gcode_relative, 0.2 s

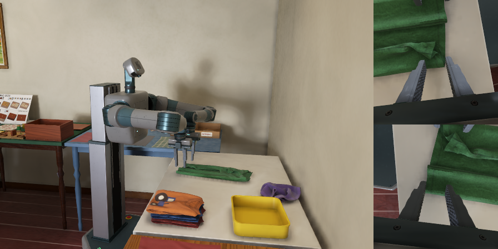R 406 -62 834, -1 13 -99, 100 3 0, 39. L 415 62 834, 1 -14 -99, -100 -3 0, 40. Base. Camera 941 -1720 1472, -28 93 -22, 96 29 2

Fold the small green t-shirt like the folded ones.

T1 G91 G1 X0.8 Y0.1 Z-10.8
T2 G91 G1 X1.6 Y0.2 Z-10.9
